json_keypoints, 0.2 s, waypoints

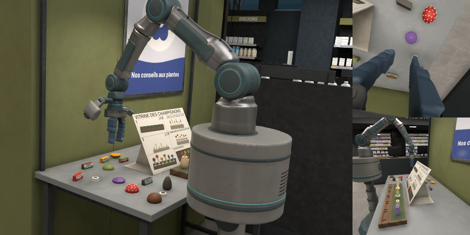R 582 -50 175, -2 9 -100, 5 99 9, 40. Base. Camera -357 1223 569, 44 -88 -17, -89 -46 7
{"arm": {"points": [583.9, -60.6, 294.5, 580.3, -79.5, 172.4, 583.1, -20.2, 177.7]}, "base": [0.0, 0.0, 0.000]}

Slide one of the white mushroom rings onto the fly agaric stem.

{"arm": {"points": [629.8, 3.1, 192.2, 627.2, -14.9, 69.9, 630.2, 44.4, 75.6]}}
